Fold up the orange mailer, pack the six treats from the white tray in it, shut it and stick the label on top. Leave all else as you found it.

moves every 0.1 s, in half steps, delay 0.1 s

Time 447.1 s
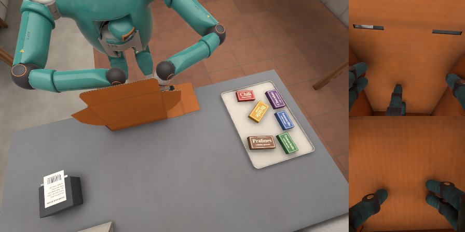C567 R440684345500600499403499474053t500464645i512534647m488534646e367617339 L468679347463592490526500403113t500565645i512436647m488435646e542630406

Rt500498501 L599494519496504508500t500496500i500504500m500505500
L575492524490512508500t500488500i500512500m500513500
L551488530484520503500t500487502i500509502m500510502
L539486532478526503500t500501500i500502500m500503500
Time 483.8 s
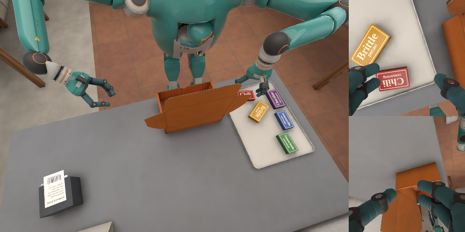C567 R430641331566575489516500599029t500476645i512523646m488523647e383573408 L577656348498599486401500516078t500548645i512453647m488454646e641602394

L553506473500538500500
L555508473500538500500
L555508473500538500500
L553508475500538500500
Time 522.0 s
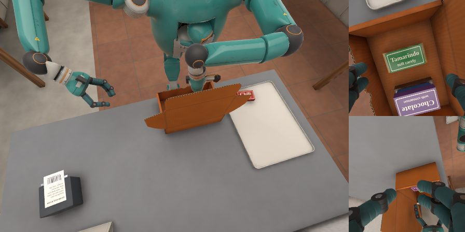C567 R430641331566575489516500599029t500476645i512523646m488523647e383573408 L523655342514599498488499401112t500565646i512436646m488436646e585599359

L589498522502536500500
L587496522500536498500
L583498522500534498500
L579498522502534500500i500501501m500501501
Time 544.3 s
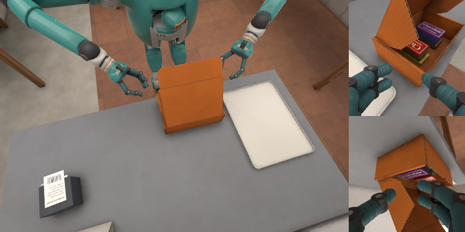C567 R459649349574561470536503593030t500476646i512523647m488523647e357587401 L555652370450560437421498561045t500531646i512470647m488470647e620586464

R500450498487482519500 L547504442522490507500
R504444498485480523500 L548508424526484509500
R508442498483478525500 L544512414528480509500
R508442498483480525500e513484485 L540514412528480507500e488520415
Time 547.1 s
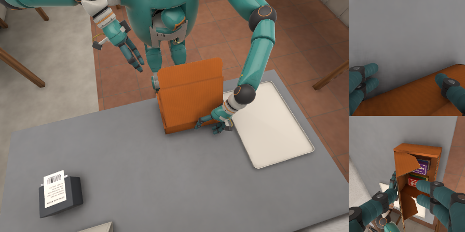C567 R467612349544584467478545586025t500478645i512521647m488521646e368577389 L531675312456586475411454500081t500549646i512452647m488451647e578606395

R605484531485512515500e618462424
R601484531485512513500
R601482531485512513500
R601484531487512513500 L500500500
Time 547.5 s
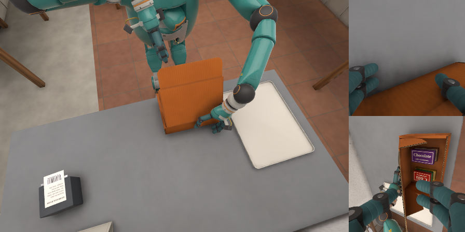C567 R489608356531583454480553583026t500478646i512521647m488521647e393570373 L530676312455586476411454501081t500549646i512452647m488451647e578606395

R601484531485510513500
R599488529485510513500e640458503
R593494525483510511500t500502500i500497500m500498500
R568514507480508507500t500504499i500496499m500497499
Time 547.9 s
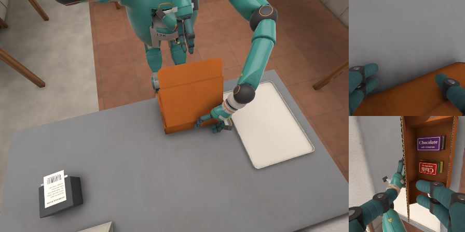C567 R510605361519580443481560578026t500478646i512521647m488521647e425561369 L531676312455586476411454501081t500549646i512452647m488451647e578606395

R537542482478504501500t500502500i500498500m500499500
R518554465484500497500t500504499i500496499m500497499
R510554462t500511496i500491497m500492498
R505536474t500501500i500499500m500501500
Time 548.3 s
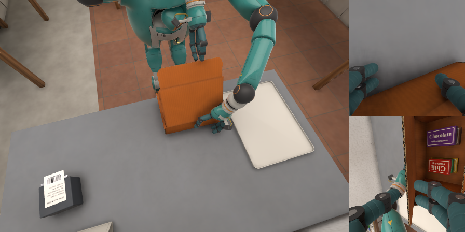C567 R518614357516572433482569570018t500482645i512517646m488518646e440562369 L530676312455586476411454501081t500549646i512452647m488451647e578606395

Rm500500501
R500502500
Rt500500501i500500501m500500501
Rt500504500i500496500m500496500
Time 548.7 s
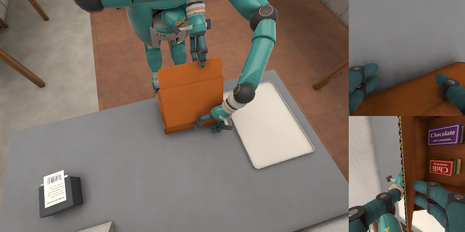C567 R519617355516572433482569570017t500483645i512516646m488517646e440565368 L531676313455586476411454501081t500549646i512452647m488451647e578606395

Ri500495500m500495500
Rt500505500i500495500m500495500
Rt500504500i500495500m500495500
Rt500504500i500495500m500495500
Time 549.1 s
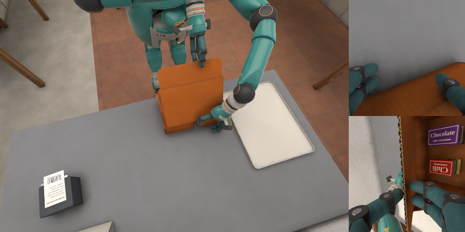C567 R518617355516572433482569570007t500488645i512511647m488513647e440565368 L531676312455586476411454501081t500549646i512452647m488451647e578606395

Rt500504500i500495500m500495500
Rt500499500i500495500m500495500
Rt500501499i500498499m500499499
Rt500514493i500490495m500491495
Rt500525486i500483490m500483491
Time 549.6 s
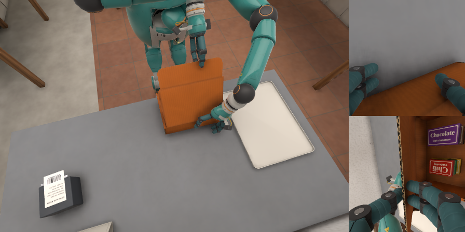C567 R518617355516573433482569570001t500489646i512507647m488508647e440565368 L531676313455586476411454501081t500549646i512452647m488451647e578606395

Rt500530481i500478487m500479488
Rt500528482m500479489
Ri500478488
hold
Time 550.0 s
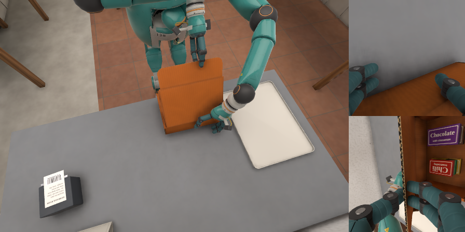C567 R518617355516573433482569570000t500492644i512506646m488506645e440565367 L531676312455586476411454501081t500549646i512452647m488451647e578606395

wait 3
R500496500
hold
hold
R500498502
hold
R500498502498500500500
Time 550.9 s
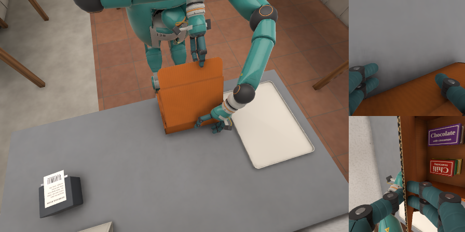C567 R519617354516573433482569571000t500492644i512506646m488506645e440565368 L531676312455586476411454501081t500549646i512452647m488451647e578606395

R498504506488500495500
R498512510472500493500
R497518512464500492500
R498520510464500492500e534500508
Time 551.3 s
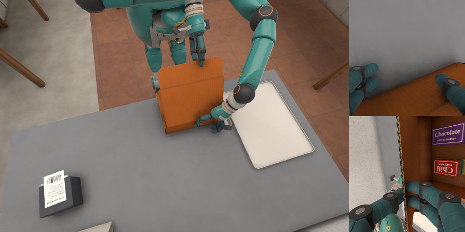C567 R518618355518565426484576563000t500492644i512506646m488506645e441565368 L531676312455586476411454501081t500549646i512452647m488451647e578606395

R500524508462500490500e544502510
R502526504462502490500e553496517
R502528500462502492500m500481490e567488529
R500532500462500492500e574486538 Lt500501500
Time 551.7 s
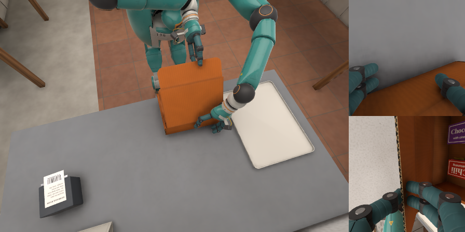C567 R518621357522541412490591540000t500491645i512506646m488506645e450565370 L530676313455586476411454501081t500549646i512452647m488451647e578606395

R500540496464500492500e580502538
R500548490468500492500e580524534
R501558482476500495500i500481490m500483492e571536527
R503564478484502497500i500479489m500481490e555546515
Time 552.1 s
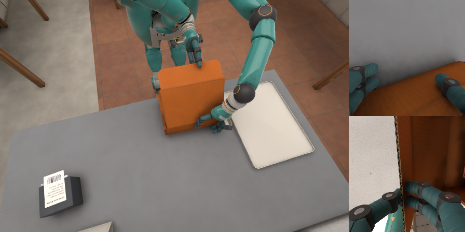C567 R518627358524515404497599514000t500491644i512505645m488505645e467564379 L531675312455586475411454500081t500549646i512452647m488451647e578606395

R503560478t500527484i500478488m500479488e534550504 Lt500501499
R503554478498500500500t500524487i500479489m500480489e518544495
R500528490502500500500t500511495i500490495m500490495 Lm500499500
R496500508506500502500t500499501i500499499m500499499 Lt500502500
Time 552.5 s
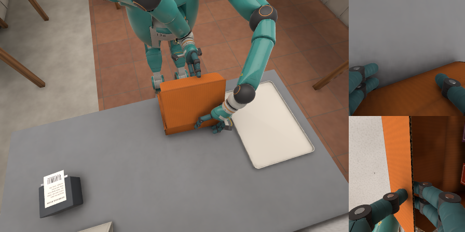C567 R519638354524506403499600506000t500493643i512507647m488508647e475574380 L531676312455586476411454500081t500549645i512452647m488451647e578606395

R493482518510500502500t500497501i500500499m500500499
R493476522510500502500t500496501i500501499m500501499e491462512
R493476526512500505500t500496500i500502499m500502499e495448522
R493480530518500505500t500489500i500511499m500510499e487450517
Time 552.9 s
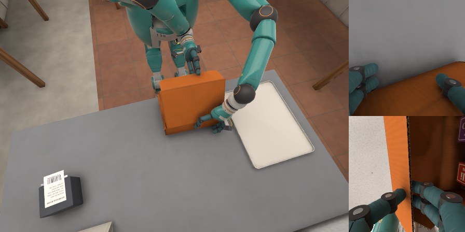C567 R518635358524510404498599510002t500489644i512509647m488509647e474569381 L531676312455586476411454500082t500551645i512452647m488451647e578606395

R491484530526500505500t500478500i500519500m500519500e468458500
R491482528532500508500t500468499i500525500m500525500e452458492
R491480524534500508500t500477500m500519501e444458489
R493476522536500508500t500493500i500511500e435470481
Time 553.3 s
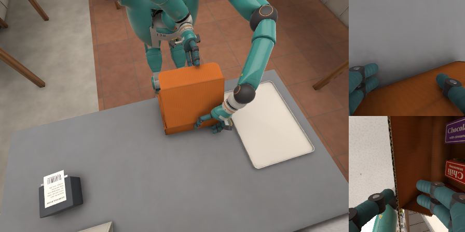C567 R516632364523529407493596528041t500467645i512526646m488526646e468559383 L531675312455586476411454500083t500551645i512452647m488451647e578606395

R495468516536498508500t500503501e425472478 Lt500499500
R496466510536496508500
R496462506534496506500
R498462500534498506500
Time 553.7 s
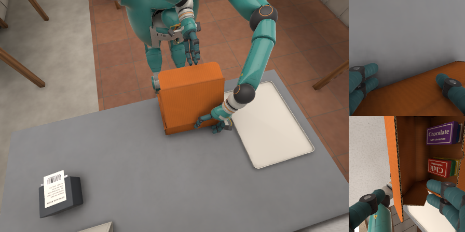C567 R515626368522554419487584552058t500461645i512536646m488536647e453552379 L531675312455586476411454500082t500550645i512452647m488451647e578606395

R500464492534498508500
R503466484536498506500
R505468476536498506500 Lt500500501
R506470468534496506500
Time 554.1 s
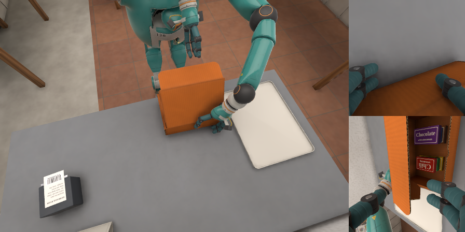C567 R515619368520574436483567572058t500462645i512536646m488537647e438550376 L531676312455586476411454500082t500550645i512452647m488451647e578606395

R508476466534496506500e473512489
R506484466536498506500
R508498468536498506500
R506508466534498506500
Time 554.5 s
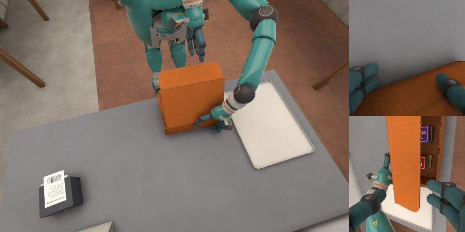C567 R516614361518589458479545587058t500462645i512536646m488537647e432553373 L531675312455586476411454500082t500550646i512452647m488451647e578606395

R506518466534500506500
R506522466534500506500 Lt500500499
R506526468534500506500
R506526466534500508500
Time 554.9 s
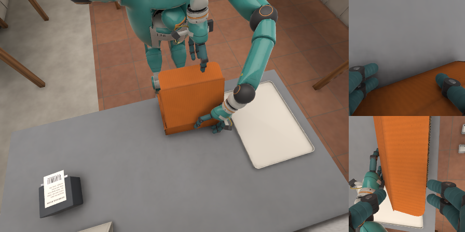C567 R518617355514598483477520595058t500462645i512536646m488537647e435562369 L531675312455586476411454500082t500550646i512452647m488451647e578606395

R503518476524500505500 Lt500499500
hold
R500500500
hold
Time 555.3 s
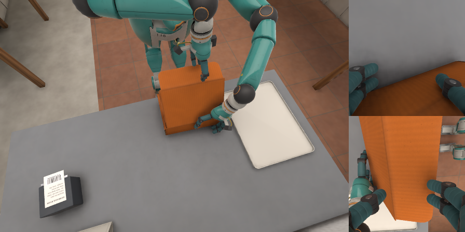C567 R518620350510599501476502597058t500462645i512536646m488537647e439568366 L531676312455586476411454500082t500550645i512452647m488451647e578606395

hold
hold
hold
R500502500
Lt500501500
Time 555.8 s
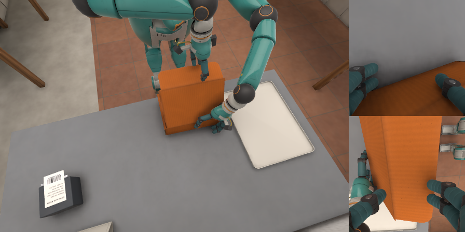C567 R518621350511599500476502597058t500462645i512536646m488537647e439568366 L531676312455586476411454500081t500550645i512452647m488451647e578606395

hold
hold
R502510494516500505500
R505520486530500509500
R507526484535500512500
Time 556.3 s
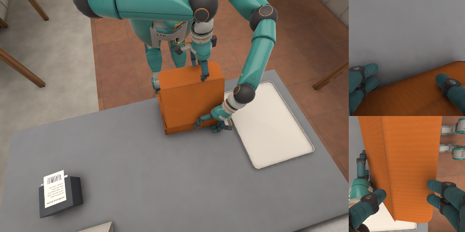C567 R518621350509599505476498597058t500462645i512536646m488537647e441569366 L531675313455586476411454500082t500550645i512452647m488451647e578606395

R507524486531502512500
R504526496520502509500
R500526504 Lt500500501
R497528514486500497500
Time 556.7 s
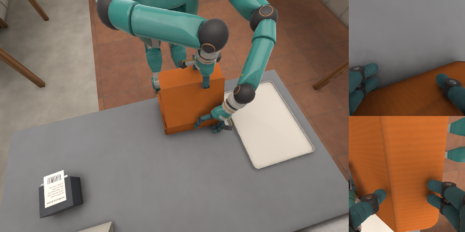C567 R520627348501596526478475594058t500462645i512536646m488537647e453578366 L531676312455586476411454500082t500551645i512452647m488451647e578606395

R495530524470500495500
R493528528464500492500 Lt500499500
R495528526462500492500
R495528520462500490500e464468504
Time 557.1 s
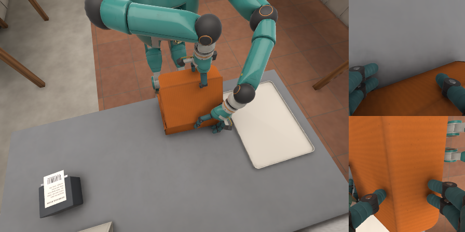C567 R519633352504599509478492597058t500462645i512538646m488537647e444575364 L531675313455586476411454500082t500551646i512452647m488451647e578606395

R497528516464500490500
R497526514464500492500
R498528510466500492500
R500526502464500492500 Lt500500499
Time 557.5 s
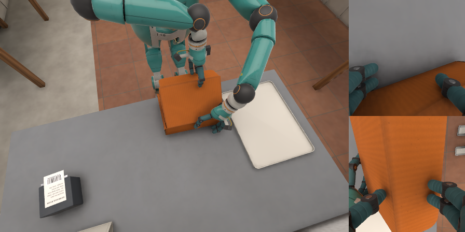C567 R518639355511598482478520595058t500462645i512537646m488537647e438569366 L530676312455586476411454500082t500550646i512452647m488451647e578606395

R502528494466500492500i500499501
R505532484478500495500
R505538478490500498500
R505546482492500498500i500497500
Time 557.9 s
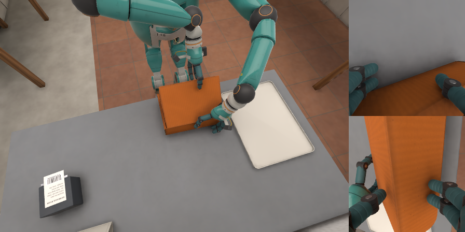C567 R518645354516591461480542589059t500462645i512538647m488537647e439568366 L530676313455586476411454500082t500550645i512452647m488451647e578606395

R502550490488500497500
R500550502488500497500e518518497
R498544508488500497500 Lt500500501
R498528506i500497500
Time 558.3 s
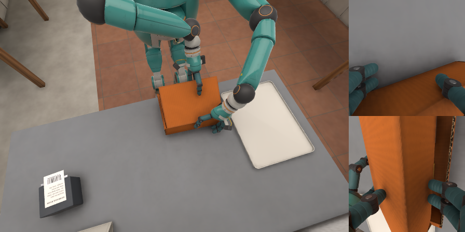C567 R519655352517587455480548585059t500461645i512538647m488538647e442572365 L530676312455586476411454500082t500550645i512452647m488451647e578606395

Rt500501500
Rt500503500m500497499
Rt500507499i500495499m500495499
R500504498504500502500t500505500i500496500m500496500
R497510512516500505500t500501500i500499500m500499500
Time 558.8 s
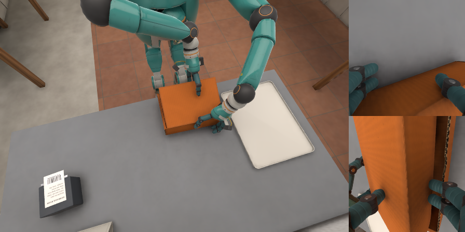C567 R518658353518586452481551584060t500461645i512538647m488538647e443573365 L530675312455586476411454500082t500550646i512452647m488451647e578606395

R493516528532500508500t500499500i500501500m500502500
R493516530540500508500t500499500i500502500m500503500
R495512526540500508500t500501500 Lt500500499
R495510522540500510500
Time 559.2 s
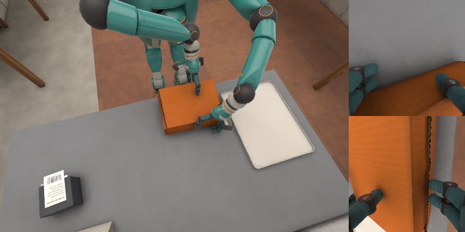C567 R517660358515594469479534592065t500456645i512539647m488539647e441576364 L531676312455586476411454500082t500550646i512452647m488451647e578606395

R495510518540500510500
R495514516538500508500
R497514514536500508500t500503500
R500508508522500505500
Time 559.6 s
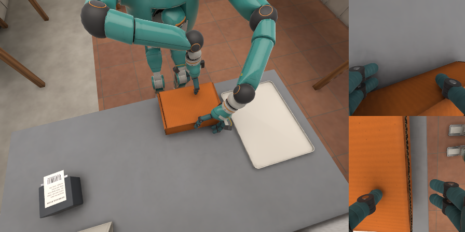C567 R516663363508600497478505597067t500456645i512540647m488540647e440582362 L531676312455586476411454500082t500550645i512452647m488451647e578606395

R500502502508500502500
Lt500501501
Rt500503500
R496496500 L502494498
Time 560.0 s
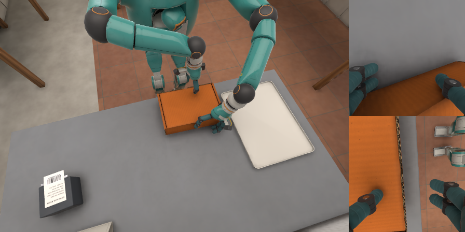C567 R516663364506600507478495597066t500457645i512540647m488540647e441585361 L531676312455586476411454500082t500550645i512452647m488451647e578606395

R484464499 L516462491
R470432493496500498500t500505500i500496500m500496500 L531426483t500496500i500504500m500504500
R451438480486500497500t500512500i500488500m500488500 L539422490504496502500t500488500i500512500m500512500
R434468463476498497500t500512500i500488500m500488500e432460507 L540442502510490504500i500512500m500512500
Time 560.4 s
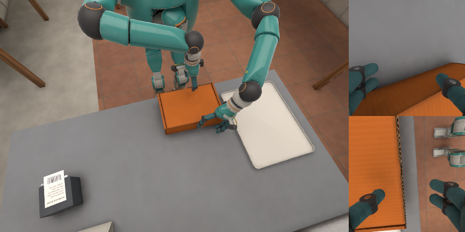C567 R513656364506600505478496597062t500460645i512540647m488540647e436580362 L534667310455586475411454501081t500550646i512452647m488451647e579602396

R426490446470498495500t500512500i500487500m500488500e420470508 L541464516516482507500t500492500i500512500m500512500
R423500440468498492500t500512500i500487500m500487500e413482510 L543480528520476509500t500493500i500512500m500512500
R419502440466498492500t500503499i500496499m500497499e413486514 L544484534522472509500t500489500i500512500m500512500
R417504440464498494500t500513496i500489497m500489497 L544488538524470509500t500488500i500512500m500512500
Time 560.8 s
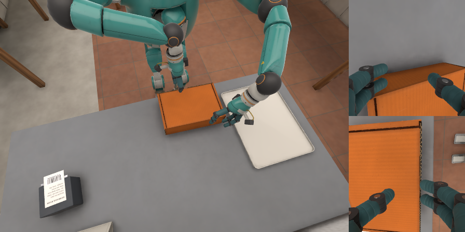C567 R497652353511598485477517596032t500476645i512525647m488525647e419574363 L543658314454586479415450485054t500538646i512467647m488466647e584597399

R419502440464498494500t500502499i500497499m500498499 L542486536522472509500t500487500i500507500m500511500
R419504440464498492500t500512497i500490498m500490498 L542486534522472509500t500494500i500505500m500505500
R417506438466498492500t500498502i500500501m500500501 L542488536522472509500t500494500i500504500m500504500
R417506438466498494500t500504500i500496500m500497500e418516532 L544488536522472509500t500493498i500506499m500505499e529482527
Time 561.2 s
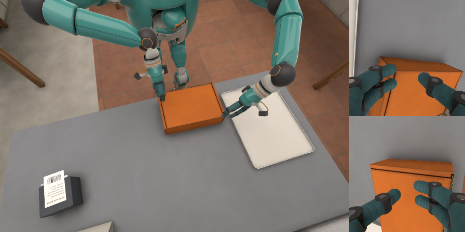C567 R479652339517590460477544587016t500484643i512517645m488518645e399574368 L553655322452586483425449458029t500524646i512478647m488479647e592594405

R417506440464498494500t500495503i500503502m500502502e422518536 L544488536522470509500t500497500i500502500m500502500
R419506440464498492500e426526538 L544486534521470511500t500499500
R417506440464498492500t500496501i500503501 L544486536521472511500
R421504440466498492500 L540488534522474509500
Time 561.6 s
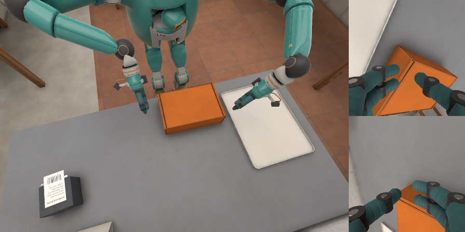C567 R462653325522576438479565573017t500483645i512517647m488517647e382579376 L562652330449585485441453434021t500520646i512481647m488481646e599591412

R440504455474498495500 L531490526516480507500
R461502470482500497500 L521494517512488505500
R473500479486500497500 L515496513508490502500
R473502479488500497500 L515498511508490502500
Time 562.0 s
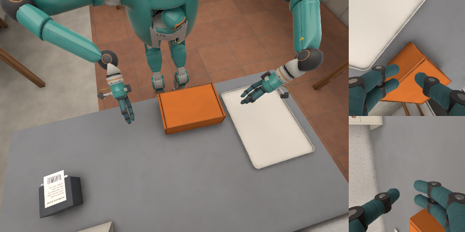C567 R448654315526561425481579558020t500481645i512518647m488518647e371585383 L569650336446584487455459421022t500520646i512481647m488481647e603589417

R473504479488500497500e479520513 L515494513508490502500
R475502481488500497500e475536517 L519494515510488504500e508498506
R484500491e481528513 L529490523514482507500e513492521
R494500498 L539486532518474509500e519490529
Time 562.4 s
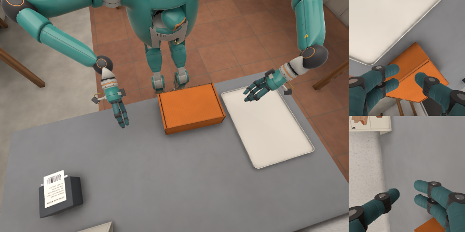C567 R443654310528554420483584551020t500481645i512518647m488518647e367590386 L573649339446583488462463415022t500520646i512481647m488481647e605589419

L544488538522472509500e519490531
L546488536522470509500
R500502500 L544488534522470509500
L542486536521472511500
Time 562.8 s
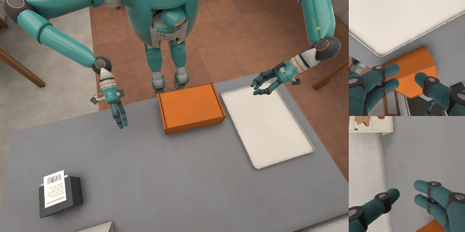C567 R442654310528553420483585550020t500481645i512518647m488518647e366591387 L582646346442581489484475405022t500520646i512481647m488481647e609586426

L542488536521472511500
L544488536522472509500
L544486536522472509500
L539488532520474509500
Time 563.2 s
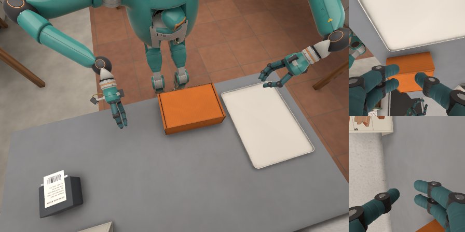C567 R442654310528553420483585550020t500481645i512518647m488518647e366591387 L592643354439578488507491401022t500520646i512481647m488481647e612585433

L521494517512486505500
hold
hold
hold
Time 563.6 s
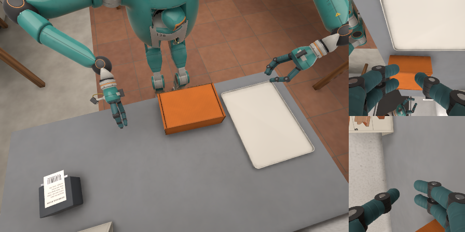C567 R442654310528553420483585550020t500481645i512518647m488518647e366591387 L597641358437577488519500402022t500520646i512481647m488481647e614585436

hold
B500497500
B500491501
B500485502
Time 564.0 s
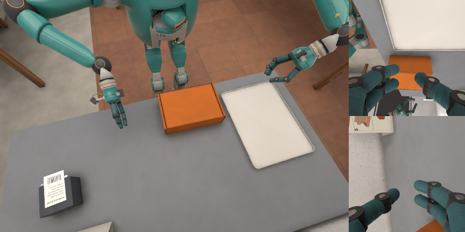C567 R442654310528553420483585550020t500481645i512518647m488518647e365591387 L596642358437577488519500402022t500520646i512481647m488481647e613585436

B500480502
B500475502
B500471503
B499468504
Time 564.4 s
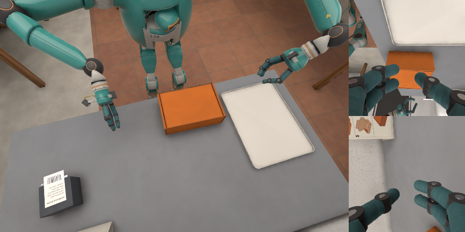C567 R434654307528553420483585550020t500481645i512518647m488518647e358591384 L588641357437577488519500402022t500520646i512481647m488481647e605585435

B499467504
B500465504
B500464504
B499465504
